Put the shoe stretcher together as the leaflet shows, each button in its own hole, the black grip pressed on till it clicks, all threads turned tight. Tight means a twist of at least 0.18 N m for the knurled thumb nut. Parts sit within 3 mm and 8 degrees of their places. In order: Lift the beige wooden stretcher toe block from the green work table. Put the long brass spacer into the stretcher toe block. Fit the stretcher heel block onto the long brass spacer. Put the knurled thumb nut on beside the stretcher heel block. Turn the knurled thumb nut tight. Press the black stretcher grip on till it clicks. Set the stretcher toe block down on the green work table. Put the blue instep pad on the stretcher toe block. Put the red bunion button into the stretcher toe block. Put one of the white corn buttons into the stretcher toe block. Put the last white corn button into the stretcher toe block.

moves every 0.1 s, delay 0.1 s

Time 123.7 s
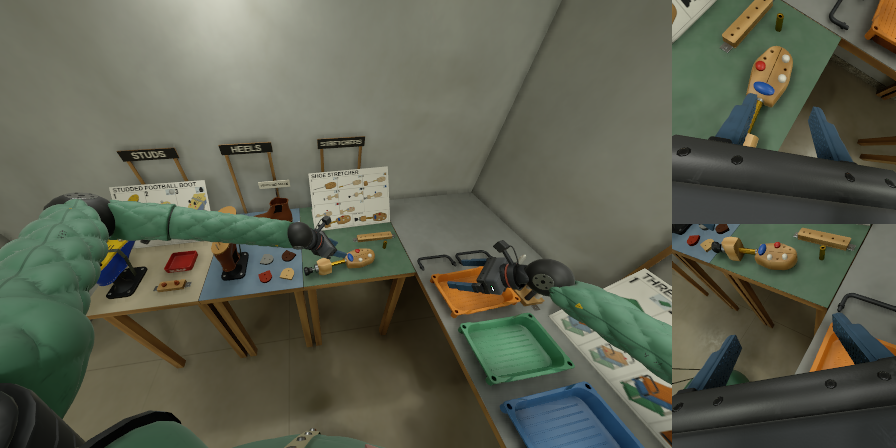C541 R594646355446564554570500571104e679605211 L504663398564570533547500412059e355578348

done
